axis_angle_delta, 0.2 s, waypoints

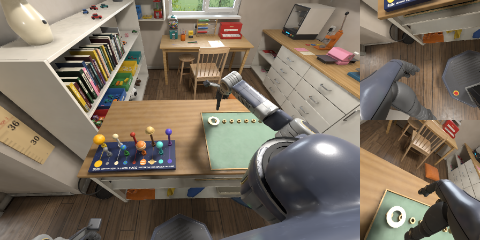R 550 -510 206, -1 0 -100, 79 -62 -1, 89, tips 15 -5 125, 23 97 127, 6 100 125, -10 40 66, -21 39 59. L 187 213 136, -52 -9 -85, -84 -14 53, 96, tips 15 12 123, 21 -106 124, 4 -106 125, -13 -107 122, -28 -104 102. Base. Head -26 48. Camera 103 -37 728, 60 -30 -74, -45 -90 0

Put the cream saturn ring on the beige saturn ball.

right position: 0.5 -1.1 -5.0; rotation: -0.61 -0.80 0.01 0.3; gripper: 8.8; thumb: 0.0 -0.1 0.0; index: 0.0 0.4 -0.1; middle: 0.1 0.0 0.0; ring: -0.1 0.0 0.0; little: 0.0 -0.1 0.0
left position: 0.0 0.0 0.0
base: 0.0 0.0 0.0
head: 0.1 -0.1
